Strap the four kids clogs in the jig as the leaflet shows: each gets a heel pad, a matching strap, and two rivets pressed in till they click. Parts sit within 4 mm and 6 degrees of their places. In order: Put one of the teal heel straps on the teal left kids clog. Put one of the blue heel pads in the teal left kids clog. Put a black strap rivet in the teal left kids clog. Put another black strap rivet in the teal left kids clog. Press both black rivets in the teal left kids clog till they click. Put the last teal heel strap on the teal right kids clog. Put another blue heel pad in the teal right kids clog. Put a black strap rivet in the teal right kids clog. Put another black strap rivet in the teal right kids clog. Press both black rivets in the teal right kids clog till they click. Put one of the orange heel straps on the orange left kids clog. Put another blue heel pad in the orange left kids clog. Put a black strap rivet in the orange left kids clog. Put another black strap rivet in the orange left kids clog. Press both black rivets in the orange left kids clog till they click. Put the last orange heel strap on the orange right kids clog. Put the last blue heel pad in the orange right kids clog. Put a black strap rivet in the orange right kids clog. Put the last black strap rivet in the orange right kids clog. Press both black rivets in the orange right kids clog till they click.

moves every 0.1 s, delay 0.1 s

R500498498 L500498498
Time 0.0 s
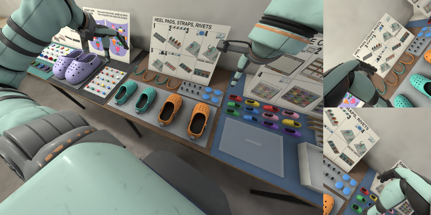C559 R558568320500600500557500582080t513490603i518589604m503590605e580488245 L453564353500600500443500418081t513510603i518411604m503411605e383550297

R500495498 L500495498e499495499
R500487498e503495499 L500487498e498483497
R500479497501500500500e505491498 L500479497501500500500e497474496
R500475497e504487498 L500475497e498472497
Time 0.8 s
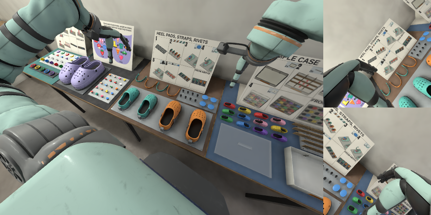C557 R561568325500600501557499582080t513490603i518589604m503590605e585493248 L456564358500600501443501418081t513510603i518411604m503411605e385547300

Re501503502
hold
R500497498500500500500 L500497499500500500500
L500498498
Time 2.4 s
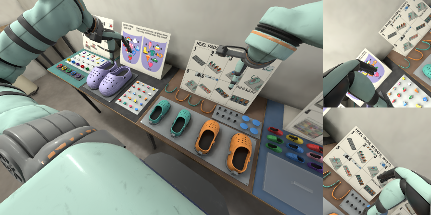C557 R562569325500600500557500582080t513490603i518589604m503590605e589494246 L457565358500600500443500418081t513510603i518411604m503411605e389546299

B501537511
B501526508
B500514504
hold
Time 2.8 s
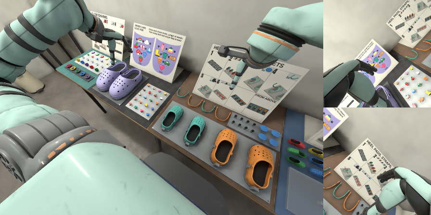C557 R563569324500600500557500582080t513490603i518589604m503590605e589494246 L458566357500600500443500418081t513510603i518411604m503411605e388545299

hold
hold
L498499500
hold
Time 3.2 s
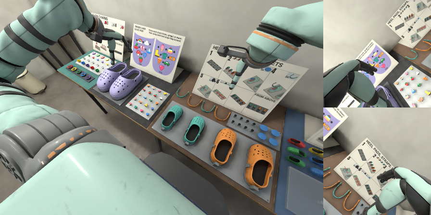C556 R562569325500600501557500582080t513490603i518589604m503590605e586494249 L457565358500600501443500418081t513510603i518411604m503411605e384546301

hold
hold
hold
hold
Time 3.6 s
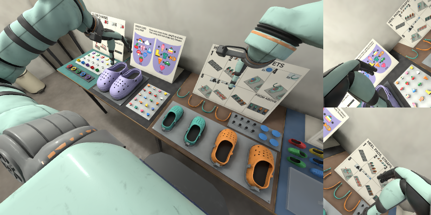C557 R562569325500600500557500582080t513490603i518589604m503590605e587494248 L457565358500600500443500418081t513510603i518411604m503411605e386546300

hold
Lm500501500
Li498500500m500513500
Li497500500m500540488
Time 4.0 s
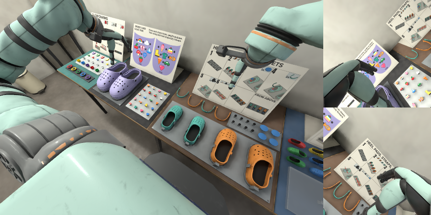C557 R561569325500600500557500582080t513490603i518589604m503590605e586494249 L456565358500600500443500418081t513510603i517411604m503413605e385546300

Li496500500m501547471
Li497500500m502537460
Li498500500m502517468
hold
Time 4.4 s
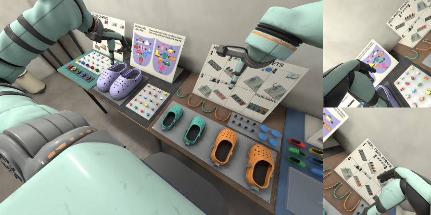C557 R561569325500600500557500582080t513490603i518589604m503590605e586494249 L456565358500600500443500418061t513510603i514411604m505462568e385546300

hold
Lm500500498
Rm500499500
Ri498500500m500487500
Ri497500500m500460488
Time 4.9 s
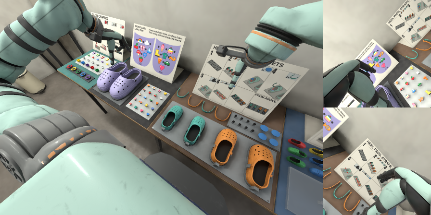C557 R561569325500600500557500582080t513490603i518589604m503589605e586494249 L456565358500600500443500418061t513511603i513411604m505463562e385546300

Ri496500500m501453471
Ri497500500m502463460
Ri498500500m502483468
hold
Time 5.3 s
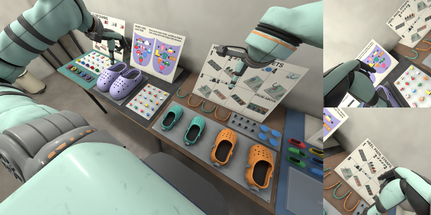C557 R561569325500600500557500582062t513490603i514589604m505539573e586494249 L456565358500600500443500418061t513511603i513411604m505463562e385546300

hold
hold
R500499498500500501500m500500499
R498502497500502505500
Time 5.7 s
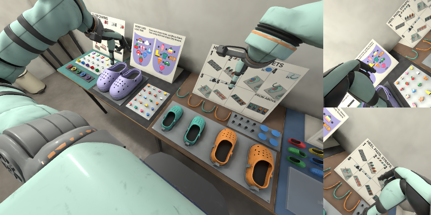C557 R561569325500600500557500582060t513490603i513589604m505536563e586494249 L456565358500600500443500418061t513511603i513411604m505463562e385546300

R494507496499506511500e505506502
R489512494498510519500e508509502
R484514493497515528500e515514501
R480514493496521535500e520519501
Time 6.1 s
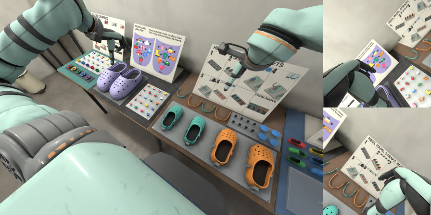C557 R558572324483599500564511576061t513489603i513589604m505537562e589496249 L456565358500600500443500418061t513511603i513411604m505463562e385546300

R477512494494527542500e523522499
R476507496492533548500e526527497
R480500501489540553500e529531494
R488494507485545557500e530535492
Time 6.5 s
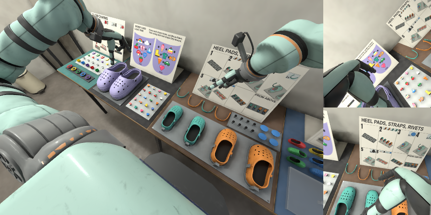C557 R545577323424563515563567538061t513489603i513589604m505537562e602509247 L456565358500600500443500418061t513511603i513411604m505463562e385546300

R500489513482550560500e530536488
R517488518478554562500e530540484
R535492521474558565500e529542481
R552501520471559566500e527542476
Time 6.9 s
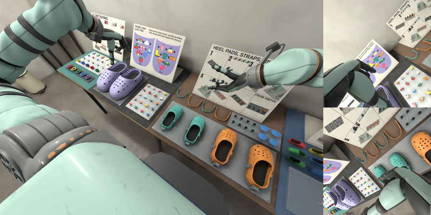C557 R548571332430501571487598486061t513489603i513589604m505537562e614525241 L456565358500600500443500418061t513511603i513411604m505463562e385546300

R566512514469559566500
R576525505468558565500
R579539493468558563500
R577548481470556560500
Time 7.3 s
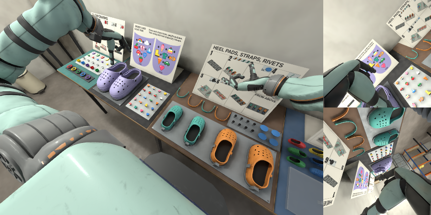C557 R575578339503510599409542498061t513489603i513589604m505537562e621538232 L456565358500600500443500418061t513511603i513411604m505463562e385546300

R570554470472554556500
R560556460474552551500
R549554454476548546500e506522469
R537549453479543540500
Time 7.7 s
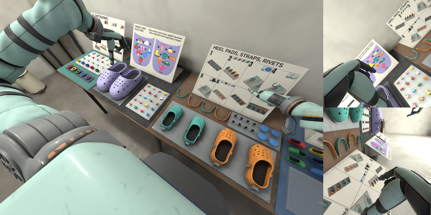C557 R607603326538571559431479570061t513489603i513589604m505537562e626549219 L456565358500600500443500418061t513511603i513411604m505463562e385546300

R527542455482538534500
R519534459485533527500e501511481
R512526466487526520500e500509485
R507517475491518514500e500505490
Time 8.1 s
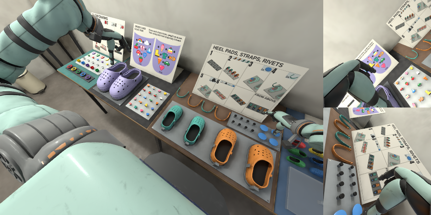C556 R620625303511598515501485599061t513489603i513589604m505537562e627557206 L456565358500600500443500418061t513511603i513411604m505463562e385546300

R503509484495511509500e500503494
R501503493497505504500
R500500498
hold
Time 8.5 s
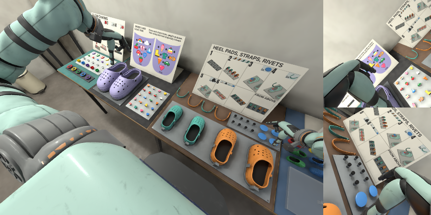C556 R621629297501600507517493598061t513489603i513589604m505537562e627558205 L456565358500600500443500418061t513511603i513411604m505463562e385546300

hold
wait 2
R500498499
R500497498
hold
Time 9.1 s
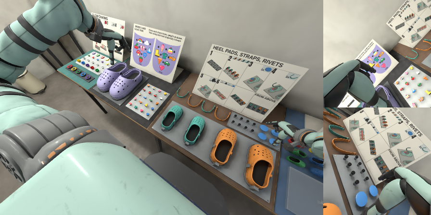C556 R621629297501600507517493598061t513489603i513589604m505537562e627558205 L456565358500600500443500418061t513511603i513411604m505463562e385546300

hold
hold
Le501503502
Le502508504
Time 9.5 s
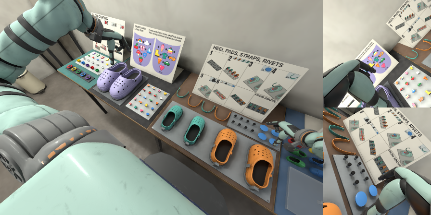C556 R621629297501600507516493598061t513489603i513589604m505537562e627557204 L456565358500600500443500418061t513511603i513411604m505463562e385547301

Li500501500e503512506
R500504500t500506501i500494501 L504502500500502500500t500495501i500505501
R501514503t500511501i500489501 L510507501500506500500i500504501
R503518504501499500500t500512501i500489501 L517513502500510500500t500495501i500507501
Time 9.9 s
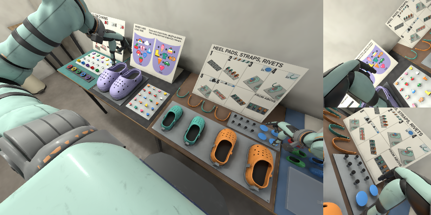C556 R621632298501600506516494598052t513495604i513583605m505537562e627560206 L458567359500600500439500421055t513507604i513415605m505463562e386550303

R504517503t500513500i500488500 L524519503500514500500t500496501i500503501e507501513
R502511502t500511500i500494500 L528522503500516500500t500488502i500513502m500500499
Rt500505500i500494500 L530524504500518499500t500497500i500502500m500501500
R499499499t500503500 L530524504501518499500t500492501i500508501m500500499e513496519
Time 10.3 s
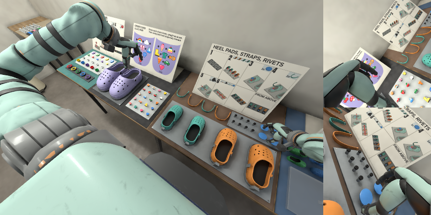C557 R622637299501600507516493599034t513508604i513572605m505537562e626563207 L470577361499600499422499437042t513499606i513424607m505463562e390547309

Rt500511499i500488499m500500499 L530524503501518499500t501479500i501520499m500500498
Rt500501500i500497500m499500500 L529524504500518499500t500498500i500502500m500499500
R500499499t500509499i500490499m500500499 L530525505500518499500t500489499i500510499m500500499
Rt500497500i500504500m500500501 L531525505501518499500t499514498i499484498m500500502
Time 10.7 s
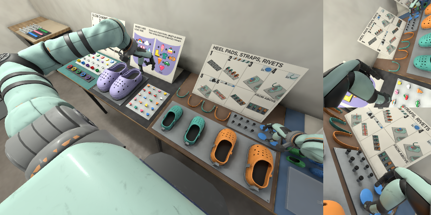C556 R622638299501600507516493598026t513513604i513565605m505537562e626563207 L482588363499600500409499458029t513489606i514433607m505463561e396548317

L531525504501518499500i499488499
L531525504500518499500t500512499
L531524504500518499500
L531524503501518499500
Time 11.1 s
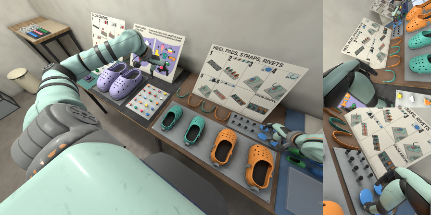C557 R622638299501600507516493598029t513511604i513568605m505537563e626563207 L497601366500600499401499488046t513500605i512421606m505463563e412567328

L531525503501518499500
L531525504501518500500
L530524504501517500500
L530525504500517500500
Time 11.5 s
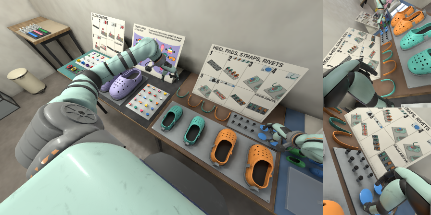C557 R622638299501600507516493598029t513511604i513569605m505537563e626563207 L511613368500600500401500516047t513501604i512421606m505463563e429577333

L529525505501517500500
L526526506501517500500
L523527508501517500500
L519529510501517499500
